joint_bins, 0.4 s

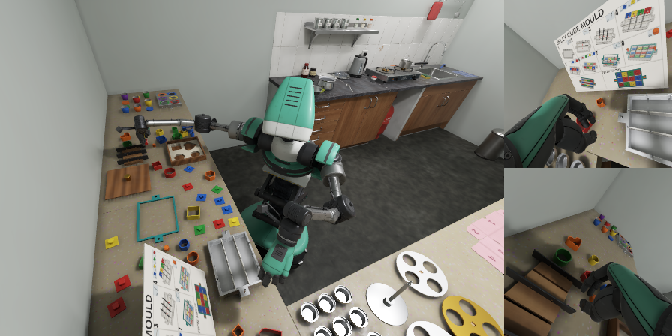R joints 100 81 -65 55 37 -102 85, 393 -790 70, -5 -6 -100, -54 -84 8, 11, tips 15 34 124, 24 59 126, 6 60 125, -10 41 66, -22 39 59. L joints 103 28 -47 66 49 -90 24, 738 212 163, 0 0 -100, -100 0 0, 11, tips 15 -34 124, 24 -60 126, 6 -60 126, -10 -40 66, -21 -39 60. Torso joints 101. Base. Camera 1068 291 854, -69 -35 -64, -50 86 7

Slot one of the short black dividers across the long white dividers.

128 130 128 133 128 126 129 28 128 128 128 128 128 128 128 128 128 128 128 128 128 128 128 127 130 129 130 129 128 128 30 128 128 128 128 128 128 128 128 128 128 128 128 128 128 128 128 157 72 127
